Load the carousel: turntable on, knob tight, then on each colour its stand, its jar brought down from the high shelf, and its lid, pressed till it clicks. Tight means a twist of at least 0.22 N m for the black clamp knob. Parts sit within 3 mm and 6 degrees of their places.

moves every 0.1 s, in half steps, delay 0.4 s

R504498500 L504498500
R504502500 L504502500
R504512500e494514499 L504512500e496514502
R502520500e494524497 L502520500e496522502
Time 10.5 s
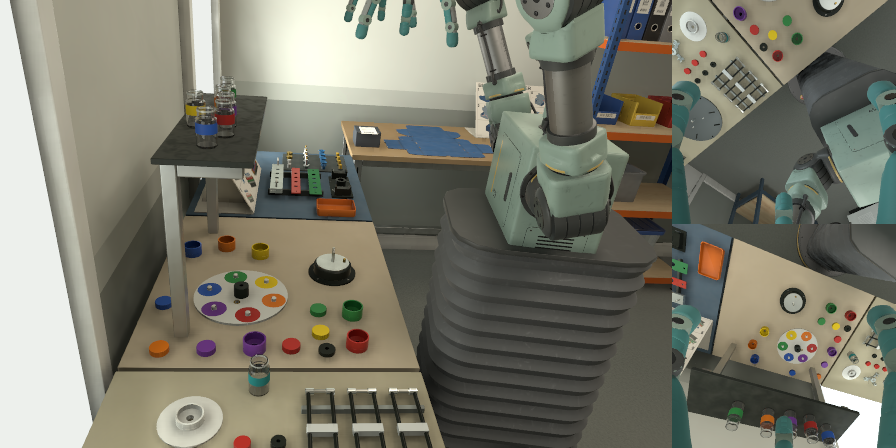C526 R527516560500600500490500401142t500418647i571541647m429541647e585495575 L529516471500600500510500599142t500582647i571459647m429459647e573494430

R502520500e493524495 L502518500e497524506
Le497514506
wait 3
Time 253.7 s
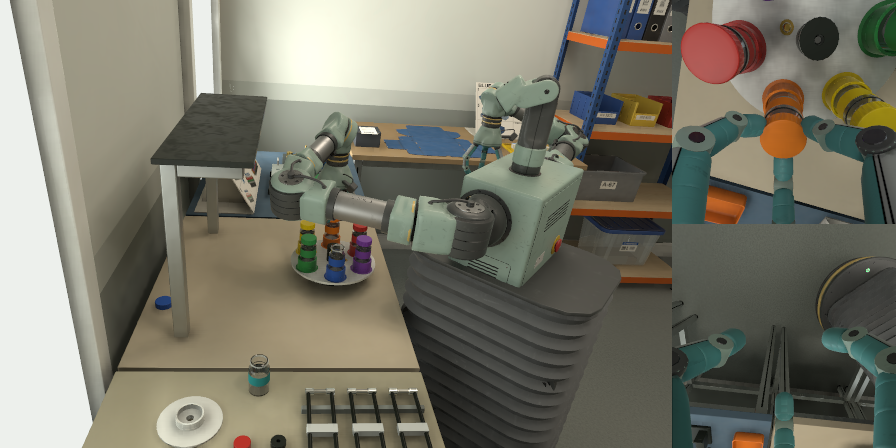C526 R630630636500600500470500405073t500456646i539522646m462522646e693601631 L508643561500600500446500416032t500524645i522487645m481489646e484603497

hold
hold
hold
L501500496t500490496i487508494m513506494
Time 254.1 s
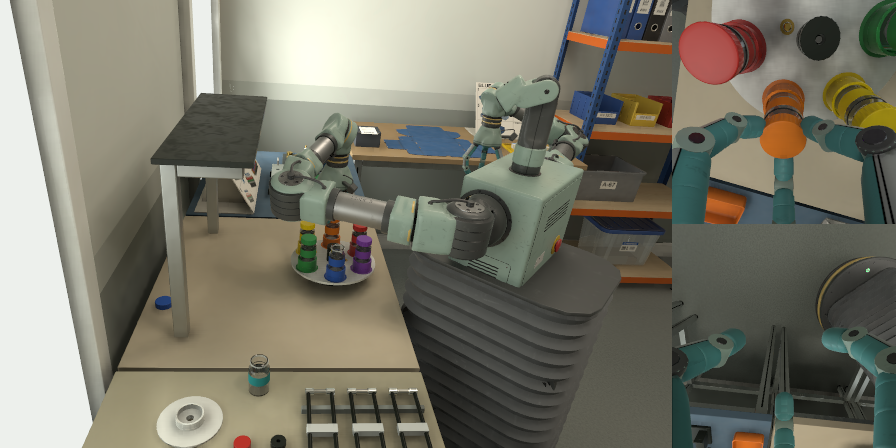C526 R630630636500600500470500405073t500456646i539522646m462522646e693601631 L509645561500600500446500416032t500524645i522487645m481489646e484604497

L501498496t500500501i499500500m501500500
Lt500502500i501499500m499499500
L501494498t500502500i502499500m498499500
L501484498t500503499i503498500m497498500
L500470492501500502500t500508500i507496500m491495500
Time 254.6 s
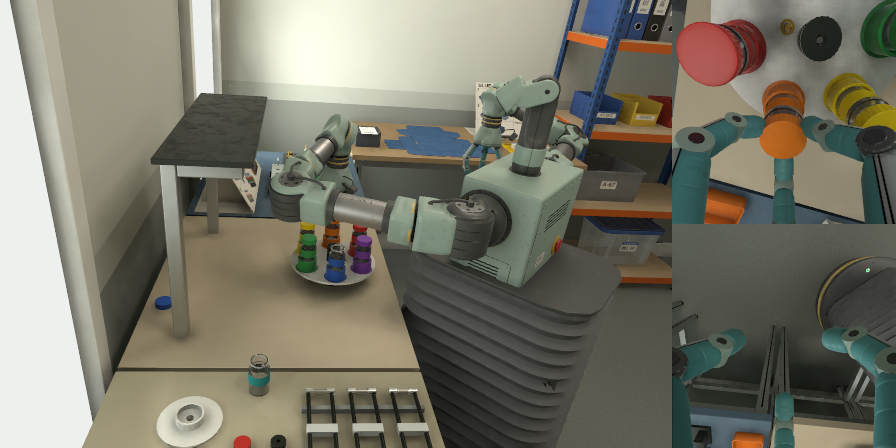C526 R630630636500600500470500405073t500456646i539522646m462522646e693601631 L509645561500600500446500416033t500525646i522487646m480488646e484604497

L494458473501498502500t500513500i511494500m487493500
L484456446501494504500t500510501i508496501m489494500
L472458415502490506500
L460464391502488508500
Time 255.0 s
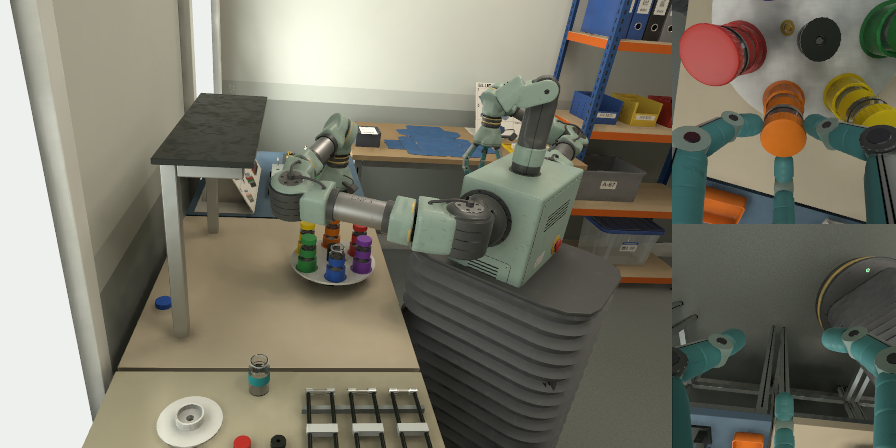C526 R630630636500600500470500405073t500456646i539522646m462522646e693601631 L509643561500600500446500416042t500529646i526484646m476486646e484602497

L451472375502486508500t500501500i501500500
L444484371502484508500
L438496373502482508500
L433510376502482506500
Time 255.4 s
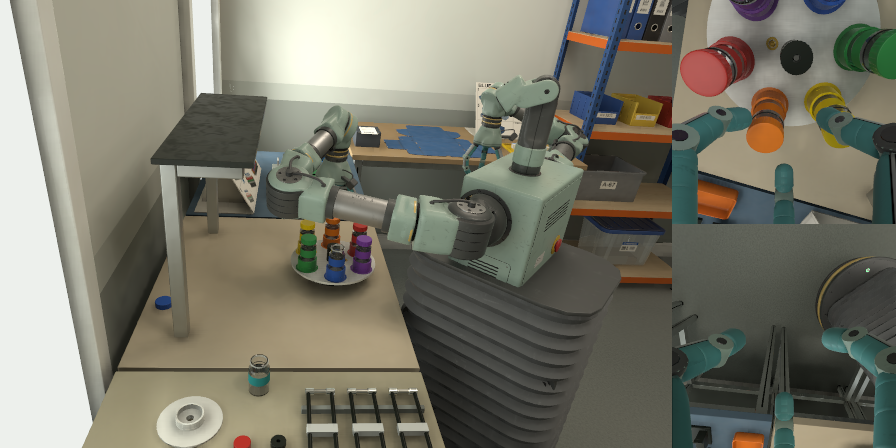C526 R630630636500600500470500405073t500456646i539522646m462522646e693601631 L505636550497600501450499414063t500539647i534480647m466480646e482598487

L423526386502480506500
L415540394502480506500
L407554409504480505500
L403562423503482503500
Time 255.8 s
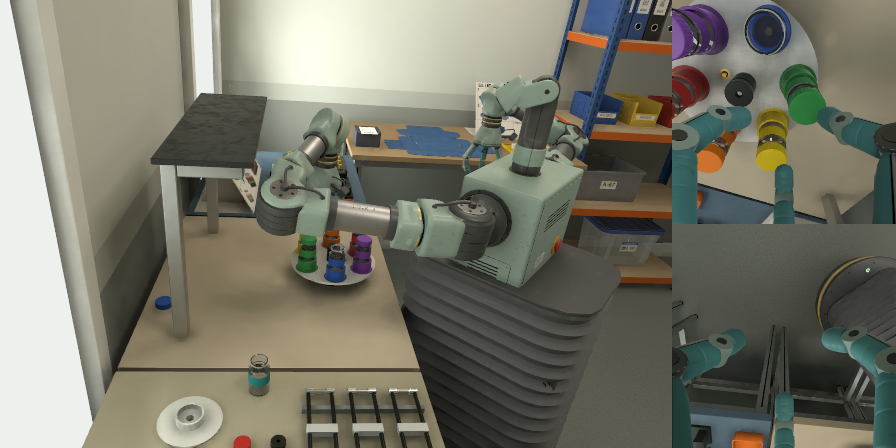C526 R630630636500600500470500405073t500456646i539522646m462522646e693601631 L495635529493600502458499409063t500540646i534480647m465480646e482598464

L397568436501482502500
L389570446501482502500
L383566454501482502500
L379560460501484502500
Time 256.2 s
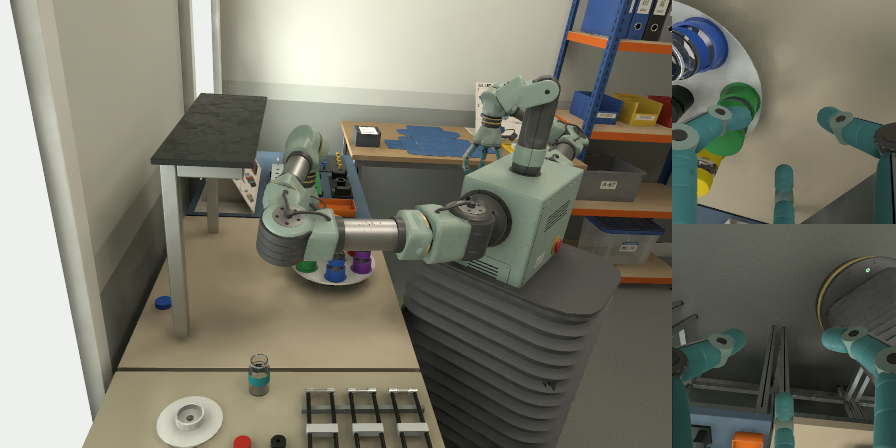C526 R630630636500600500470500405073t500456646i539522646m462522646e693601631 L480643514490599503468500405063t500540646i534480647m465480646e485603444

L374550465500484500500
L370542467499484498500
L367532468499484498500
L365526468499484498500
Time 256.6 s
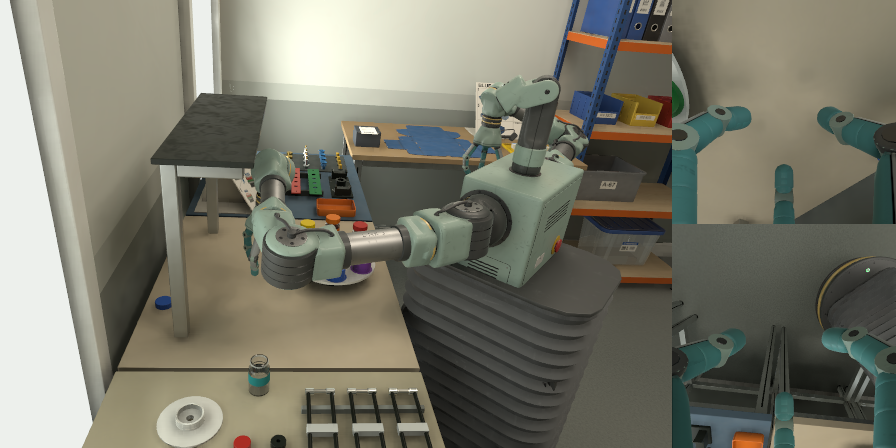C526 R630630636500600500470500405073t500456646i539522646m462522646e693601631 L459656505490599502479500402064t500540646i534480647m465480646e487608438

L365520468499486498500
L365516470499488498500
L379512472499490498500
L394510476499492498500
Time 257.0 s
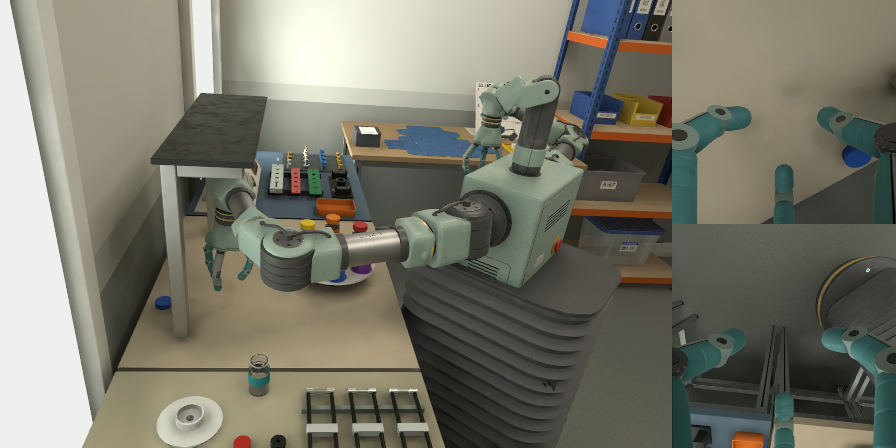C526 R630630636500600500470500405073t500456646i539522646m462522646e693601631 L440661500492600501487500401064t500540646i534480647m465480646e486610443

L421508480498494501500
L443506486498496501500
L466502492
hold
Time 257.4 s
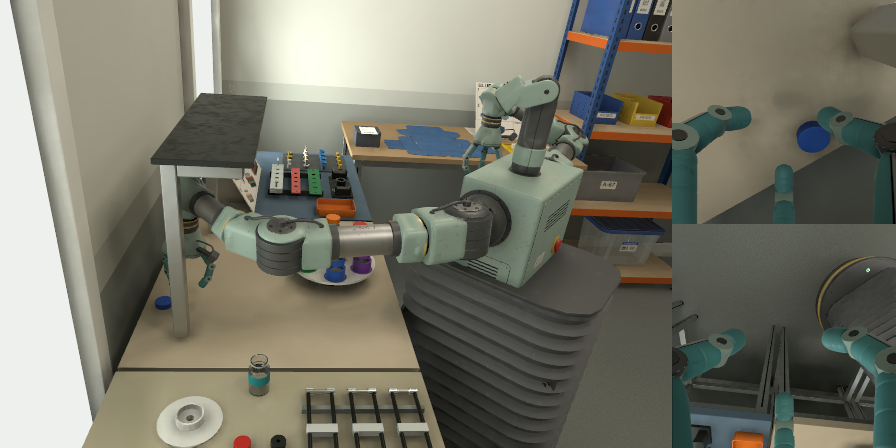C526 R630630636500600500470500405073t500456646i539522646m462522646e693601631 L419664495494600500493500400064t500540646i534480647m465480646e482609457

hold
hold
hold
hold
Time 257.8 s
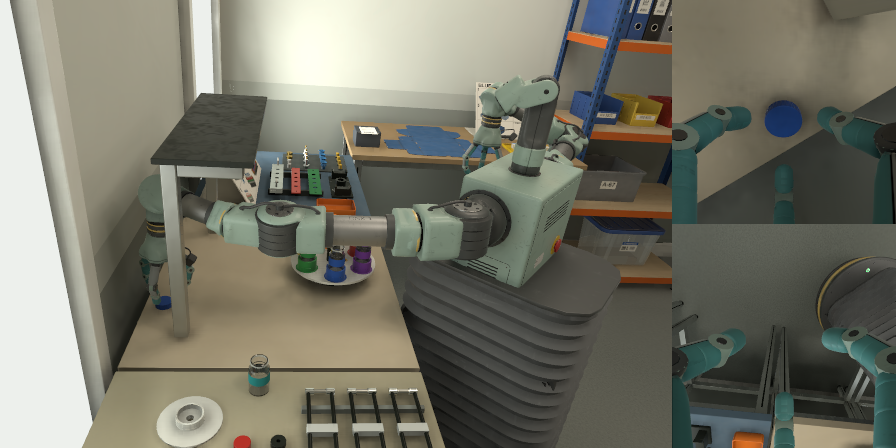C526 R630630636500600500470500405073t500456646i539522646m462522646e693601631 L411666493495600500495499400064t500540646i534480647m465480646e481608469

hold
L504496501
L507496502
hold
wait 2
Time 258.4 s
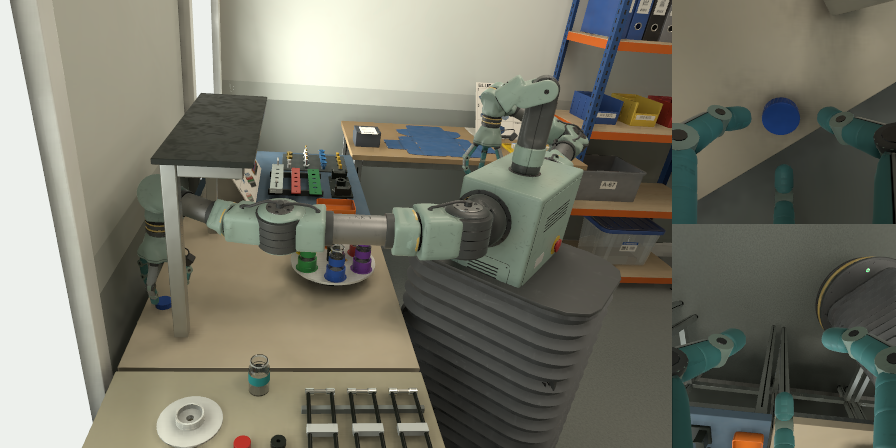C526 R630630636500600500470500405073t500456646i539522646m462522646e693601631 L411666494494600499495499400064t500540646i534480647m465480646e481608470

L504510499t500498500i498501500m502501500
L506520498502498499500t500495500i496502500m504502500
L505530496
L503532497t500495500i496502500m504502500
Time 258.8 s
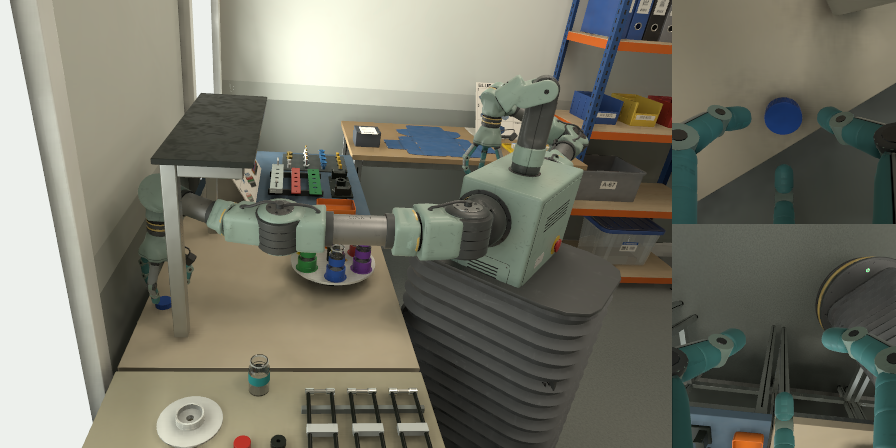C526 R630630636500600500470500405073t500456646i539522646m462522646e693601631 L411665494494600499495499400064t500540646i534480647m465480646e481608469

L504530499500500500500t500495500i496502500m504502500
L502526499i496502500m504502500
L502516499t500495500i496502500m504502500
L504510499t500496500i496503500m504502500
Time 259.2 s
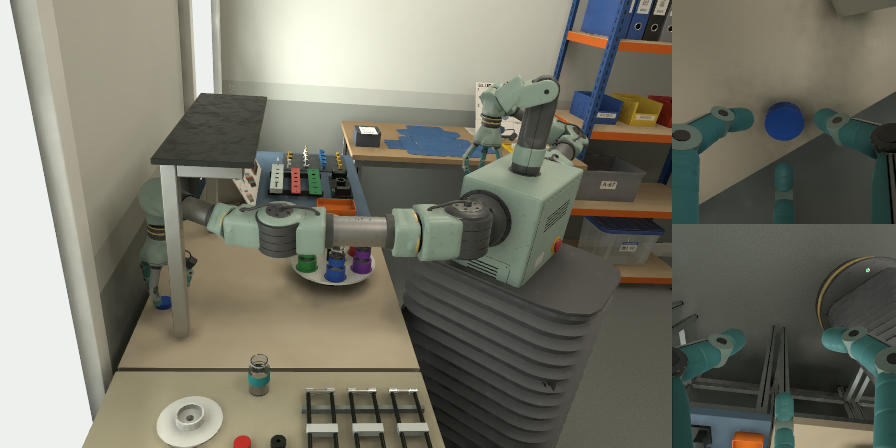C526 R630630636500600500470500405073t500456646i539522646m462522646e693601631 L412669494495600500495500400056t500536646i531482647m468482646e481611468

L504504499t500496500i496503500m504502500
Lt500496500i496502500m504502500
Lt500496500i496502500m504503500
Lt500496500i496502500m504503500
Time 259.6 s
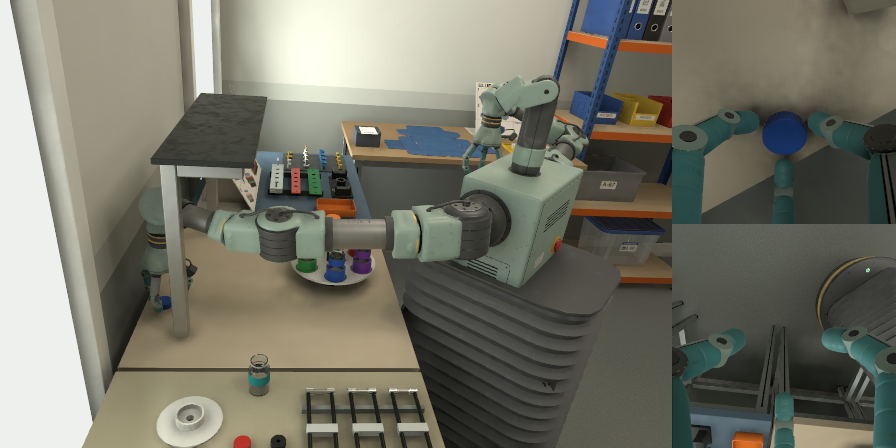C526 R630630636500600500470500405073t500456646i539522646m462522646e693601631 L412673494495600500495500400046t500530646i527484646m473484646e481612469

Lt500496500i496502500m504503500
L503498497t500499500i499500500m501501500
L512486498t500492497i489506496m511506495
L525474501t500484493i479512490m521512489
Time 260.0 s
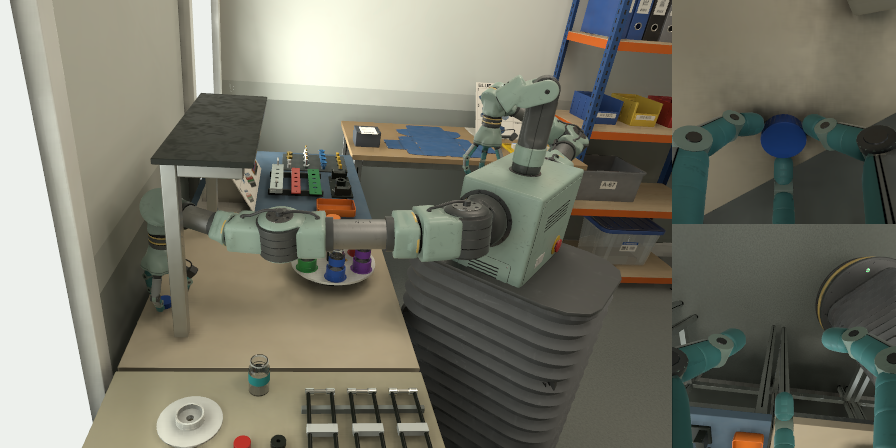C526 R630630636500600500470500405073t500456646i539522646m462522646e693601631 L412673494495600500495500400037t500525647i524486646m477487647e481613470

L549466508499502502500t500478489i474515485m527516484
L572466511499504504500t500479490m525515485
L593468516t500480490
L613468520501506504500
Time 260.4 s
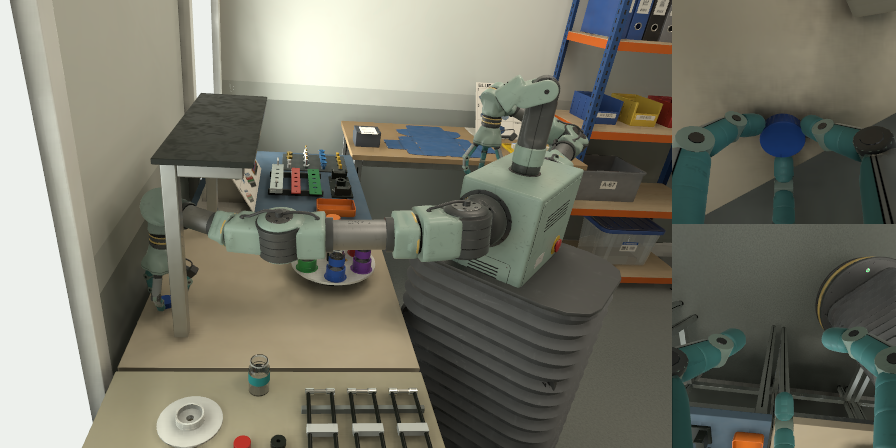C526 R629630636500600500470500405073t500456646i539522646m462522646e693601631 L413672494495600500495499400033t500524646i522487646m479487646e481612466

L629468523501506504500
L639466524499506504500
L645464522499506502500
L645458522499508502500
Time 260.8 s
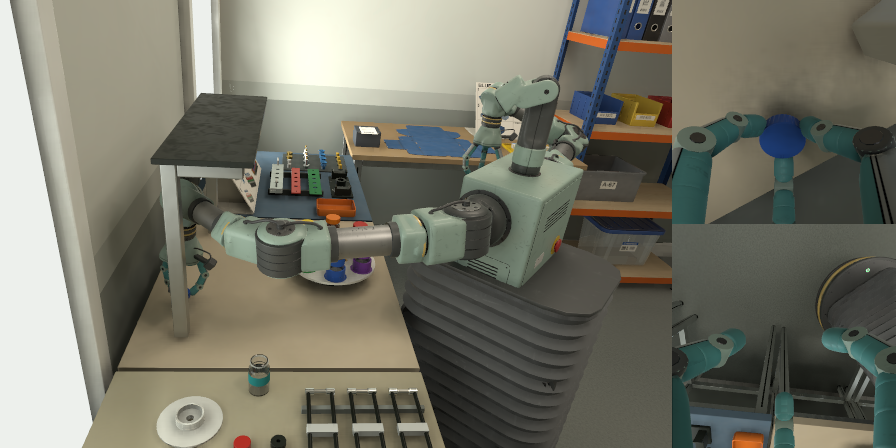C526 R630630636500600500470500405073t500456646i539522646m462522646e693601631 L426667497492600499493499400032t500523646i522487646m479488646e484611451

L642452521
L639448522500508500500
L636442521499508498500
L634438522499508498500
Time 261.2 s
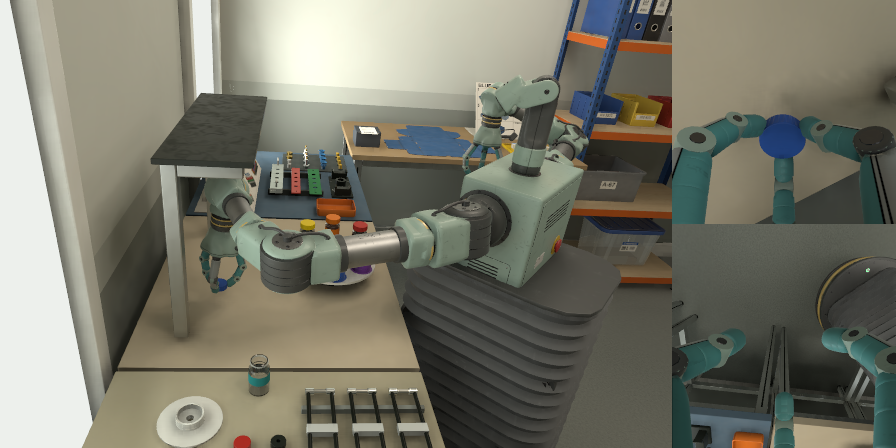C526 R630630636500600500470500405073t500456646i539522646m462522646e693601631 L448662501489599499490498401032t500523646i522487646m479488646e487610439

L633434524501508496500
L632432527501508496500
L631432531500508494500
L629438538500506494500
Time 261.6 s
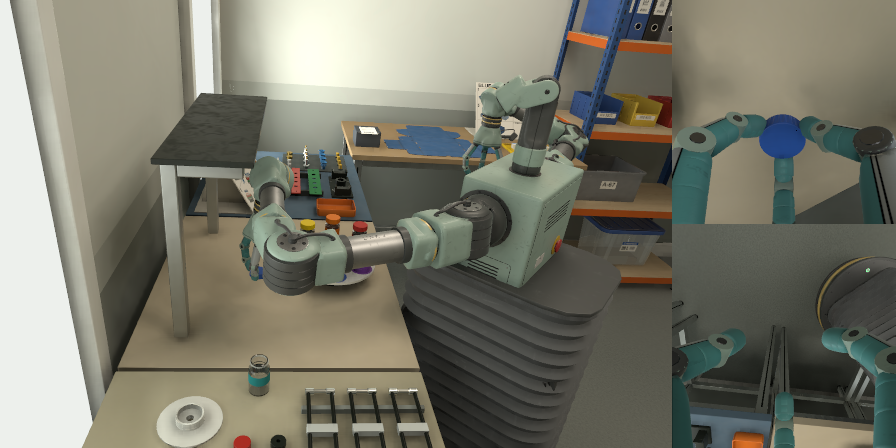C526 R630630636500600500470500405073t500456646i539522646m462522646e693601631 L470653504488599499486497401032t500523646i522487646m479488646e488607437

L626448543500506492500
L618466550501506491500
L601482549
L576494544500504494500
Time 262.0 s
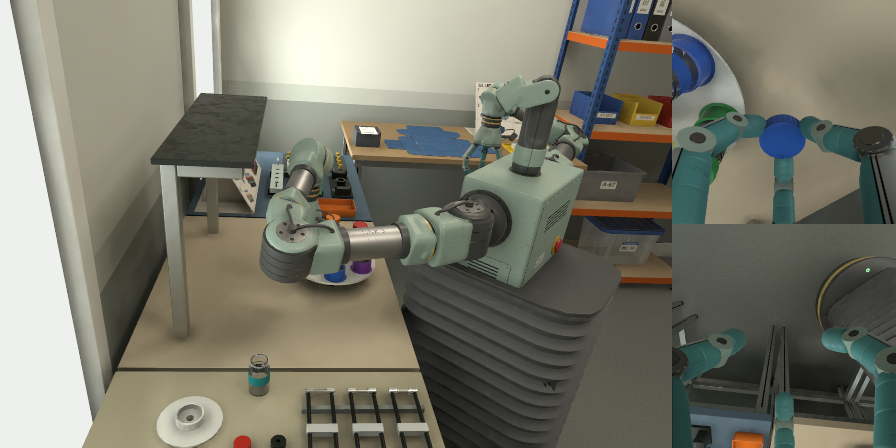C526 R630630636500600500470500405073t500456646i539522646m462522646e693601631 L491643509490599500482498402032t500523646i522487646m479488646e486604443

L551500530
L528502516
hold
hold
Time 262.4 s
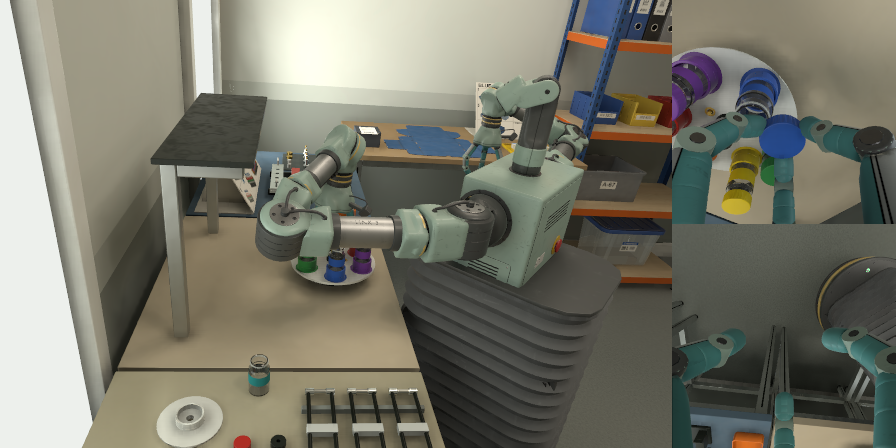C526 R630630636500600500470500405073t500456646i539522646m462522646e693601631 L509639517493600500479499402032t500523646i522487646m479488646e482603458

L501498498502500499500
hold
hold
hold
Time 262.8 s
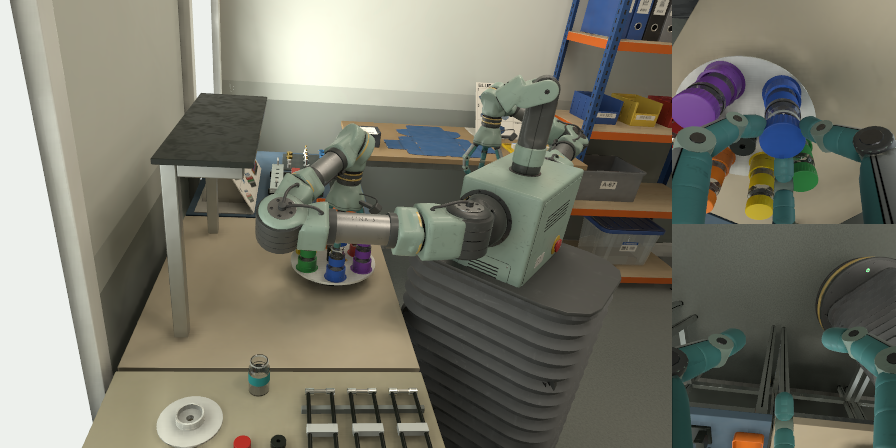C526 R630630636500600500470500405073t500456646i539522646m462522646e693601631 L512639520494600500478499402032t500523646i522487646m479488646e481604463

hold
hold
L499498496i475516485m525514485
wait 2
L499498496
hold
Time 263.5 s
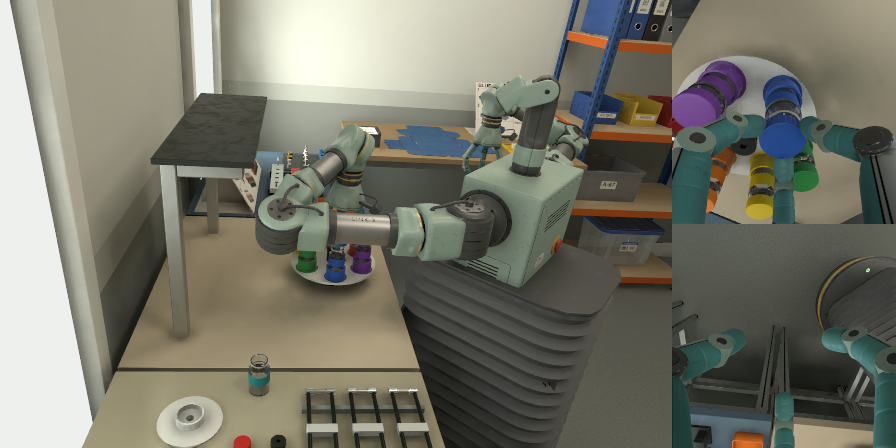C526 R630630636500600500470500405073t500456646i539522646m462522646e693601631 L512639520494600501478500402032t500523646i522487646m479488646e481604463

hold
L499504498502500499500
L498512499504500499500
L498516499
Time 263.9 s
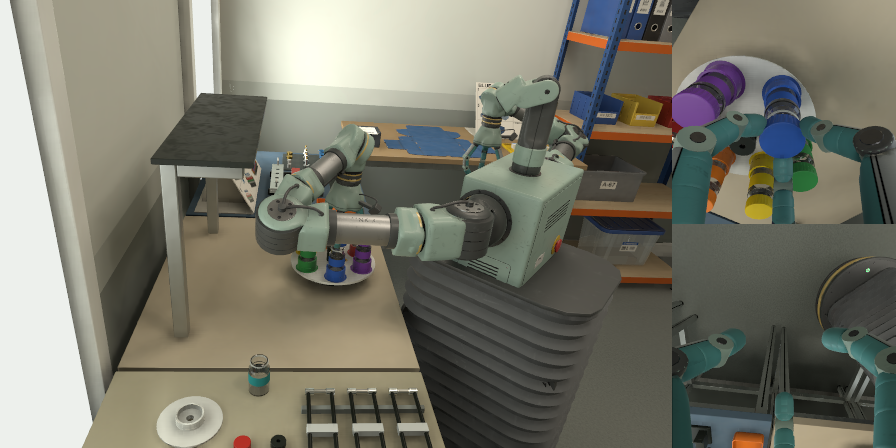C526 R630630636500600500470500405073t500456646i539522646m462522646e693601631 L512639519494600501478500402032t500523646i522488646m480487646e481604462

L499518498
L501516498
L501516498
L501514498i474514485m523515486
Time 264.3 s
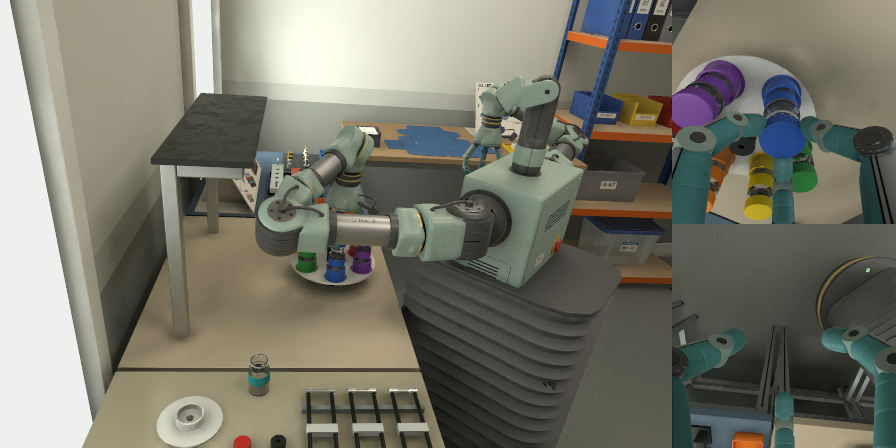C526 R630630636500600500470500405073t500456646i539522646m462522646e693601631 L512641520495600502478501402032t500523646i522488646m480487646e481605461

L501514498
L501514498
L501512498
hold
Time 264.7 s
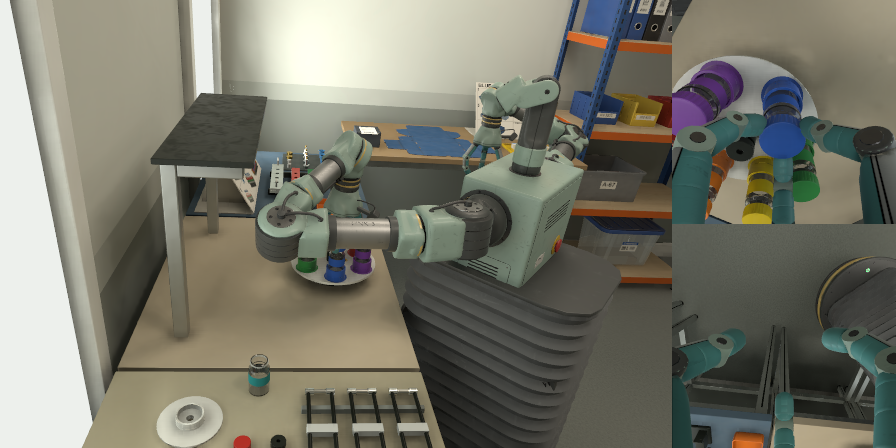C526 R630630636500600500470500405073t500456646i539522646m462522646e693601631 L511644520495600502478501402032t500523646i523488646m480488646e482607461

hold
L499504498
L499496498
L499490498t500481491m525513486
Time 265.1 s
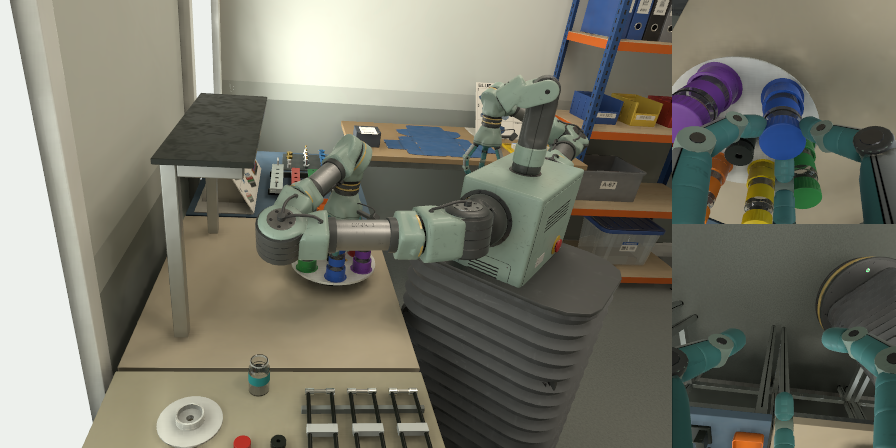C526 R630630636500600500470500405073t500456646i539522646m462522646e693601631 L512645520495600502478501402031t500523646i522488645m479489646e482608461

L499486498
L501486498
hold
hold
L501496498
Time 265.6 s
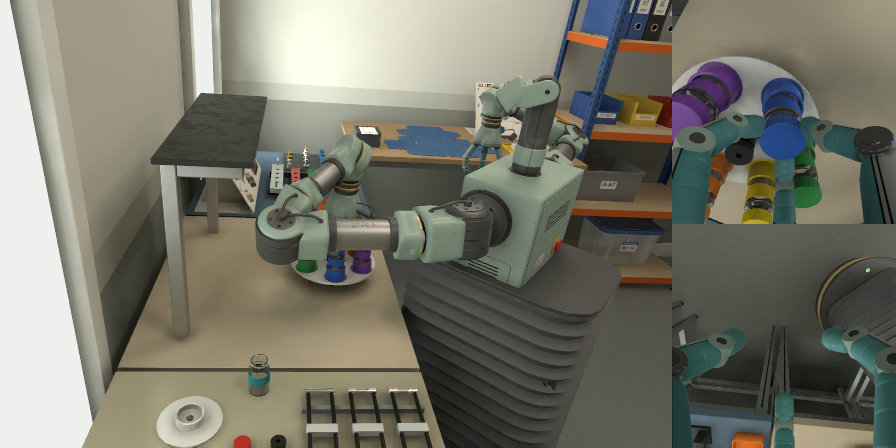C526 R630630636500600500470500405073t500456646i539522646m462522646e693601631 L511644520495600502478501402032t500523646i522488646m479488646e481608461

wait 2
L501502496
L503506495
L503510495
L503510495
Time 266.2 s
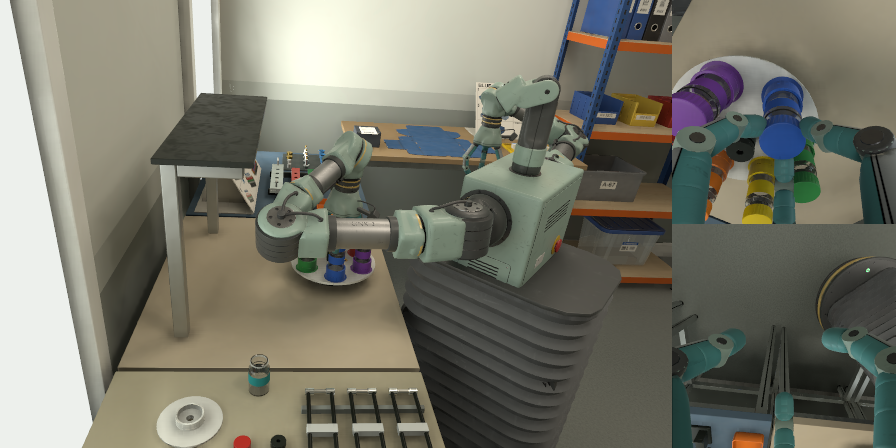C526 R630630636500600500470500405073t500456646i539522646m462522646e693601631 L511643520495600502478501402032t500523646i522488646m479488646e481607461

hold
hold
hold
L499500498t500490496i487508494m513507494
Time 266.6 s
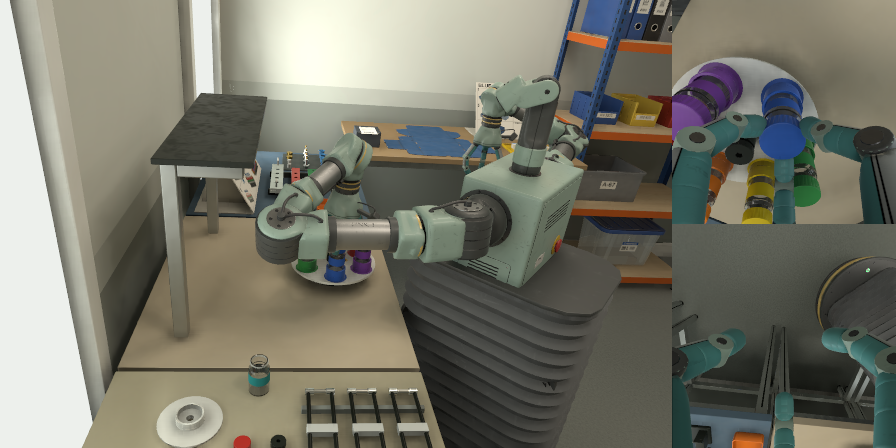C526 R630630636500600500470500405073t500456646i539522646m462522646e693601631 L512645519495600502478501402032t500523646i522488646m479488646e482608460

L499498498t500501500i499500500m501500500
Lt500502500i501499500m499499500
L501496498t500503500i502499500m498499500
L501484498t500503500i503498500m497499500
L503466497t500508500i507496500m493496500
L514440498t500516500i514492500m486492500
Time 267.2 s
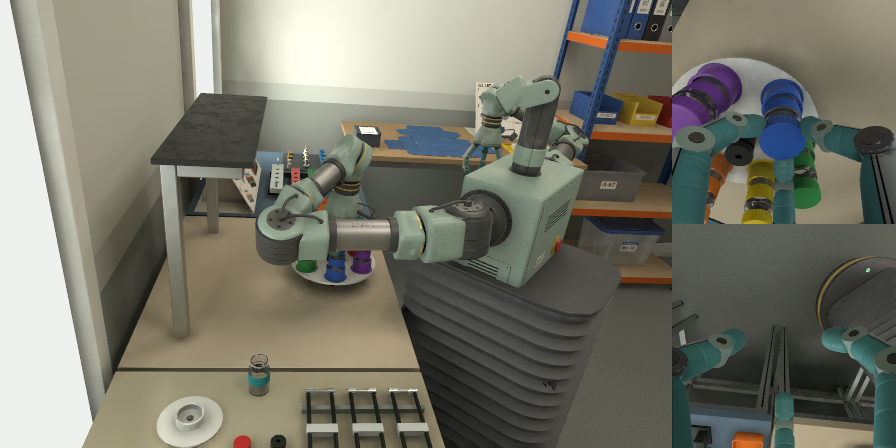C526 R630630636500600500470500405073t500456646i539522646m462522646e693601631 L512645519495600502478501402034t500524646i523487646m478487646e482608460

L527420500t500519501i515491501m484490501
L542406502m487492500
L551402501
L551410501t500503500
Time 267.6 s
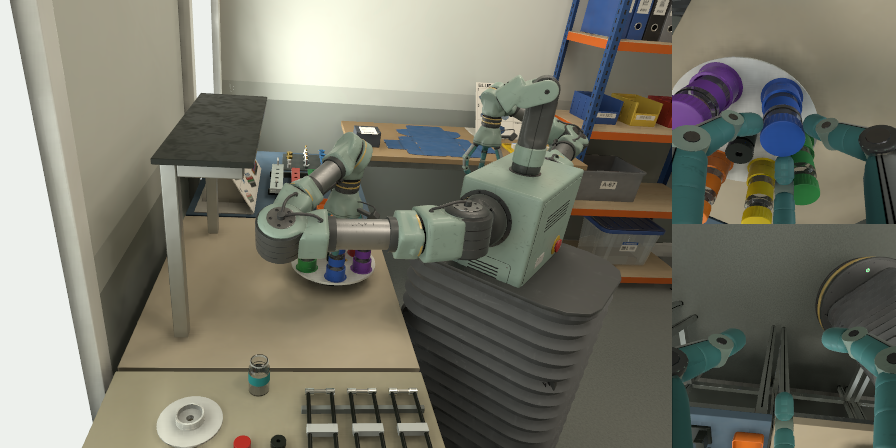C526 R630630636500600500470500405073t500456646i539522646m462522646e693601631 L512642519495600502478501402045t500530646i528484646m473485646e481605461

L546422499
L535442498
L525458499
L514476498
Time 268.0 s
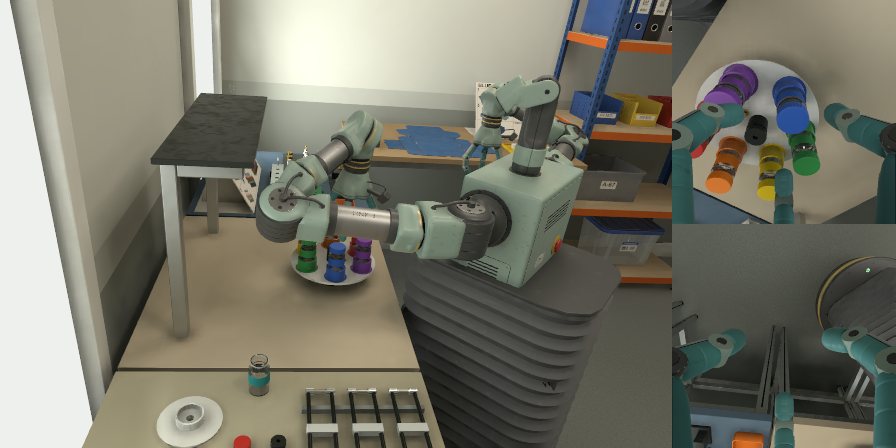C526 R630630636500600500470500405073t500456646i539522646m462522646e693601631 L518627520495600503478501402078t500547647i540477647m459476646e481595469

hold
hold
hold
hold
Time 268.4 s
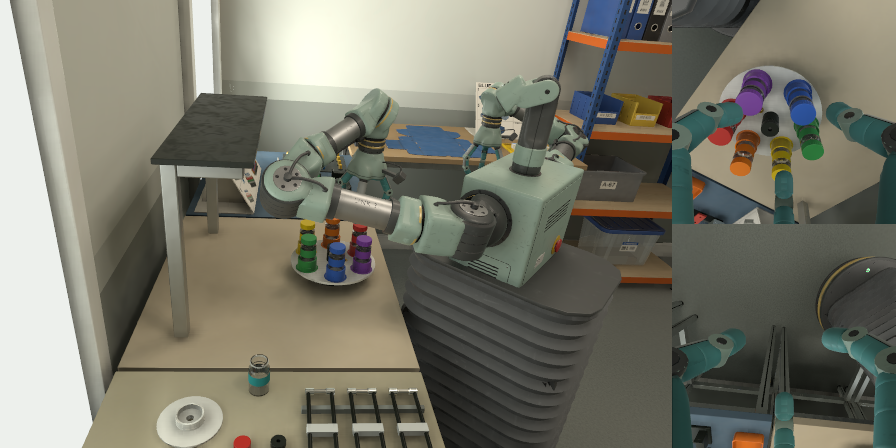C526 R630630636500600500470500405073t500456646i539522646m462522646e693601631 L524618520495600502478501402079t500548647i541476647m458476646e482589475

hold
hold
hold
hold
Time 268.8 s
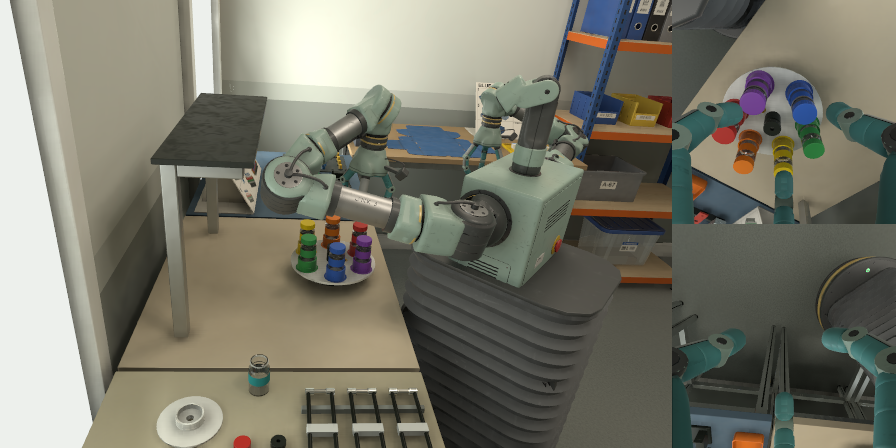C526 R630630636500600500470500405073t500456646i539522646m462522646e693601631 L524617520495600502478501402079t500548647i541476647m458476646e482589475

hold
hold
hold
hold
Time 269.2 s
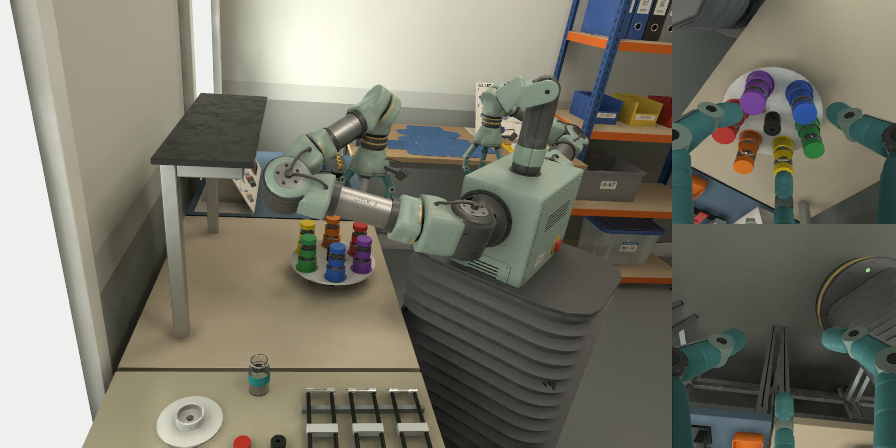C526 R630630636500600500470500405073t500456646i539522646m462522646e693601631 L524617520495600502478501402079t500548647i541476647m458476646e482589475

hold
hold
hold
hold
